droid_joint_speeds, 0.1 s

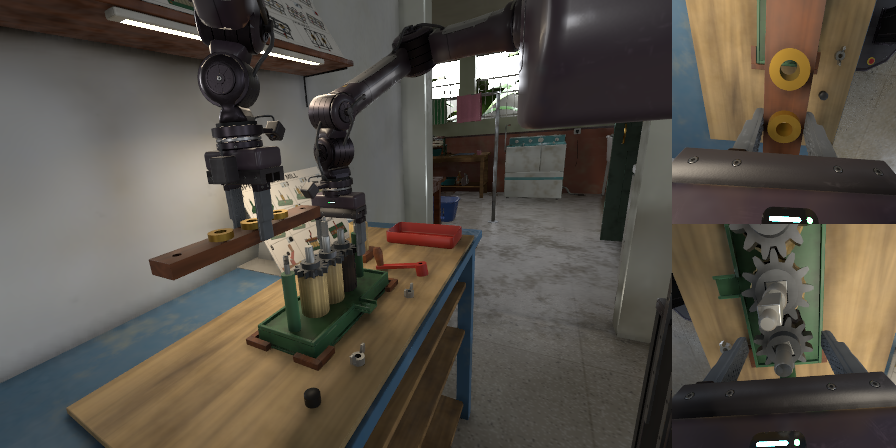R joints 93 15 -117 88 -63 3 75, 473 -49 136, 0 0 -100, 100 -3 0, 85. L joints 113 40 -123 104 -68 13 60, 479 198 248, 0 0 -100, -100 3 0, 43. Torso joints 865. Base. Camera 119 543 376, 51 -82 -26, -86 -50 -8

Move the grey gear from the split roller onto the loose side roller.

[0.00, -0.01, 0.00, -0.02, -0.01, 0.02, -0.01, 0.59, 0.00, 0.00, 0.00, 0.00, 0.00, 0.00, 0.00, 0.70, 0.000, 0.000, 0.000, 0.00]
